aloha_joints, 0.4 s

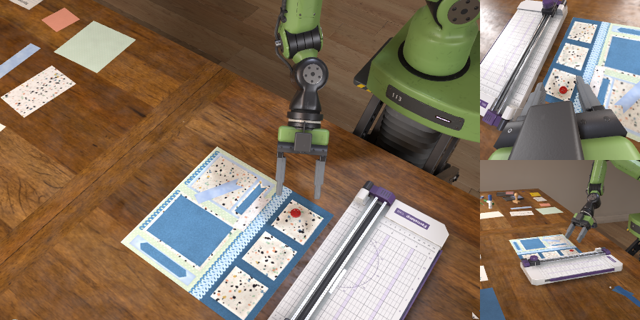R joints 49 58 16 128 -33 -19 -79, 433 -66 70, 63 37 -68, 50 -87 0, 62. Torso joints 197. Camera 984 236 957, -48 -39 -79, -61 79 -2
[0.847, 1.012, 0.271, 2.233, -0.577, -0.324, -1.378, 0.66, 0.197]

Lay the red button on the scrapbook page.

[0.978, 0.845, 0.276, 2.349, -0.604, -0.213, -1.414, 0.99, 0.196]
